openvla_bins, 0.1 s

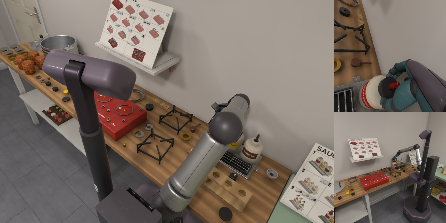R 276 47 1202, -5 77 64, -12 -64 76, 47, tips 14 14 124, 24 76 125, 6 77 126, -10 40 63, -21 39 57. Base. Camera 942, 5 -76 -65

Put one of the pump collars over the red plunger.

128 128 128 126 151 148 83 128 129 127 128 127 127 128 127 127 128 127 126 128 128 127 128 128 128
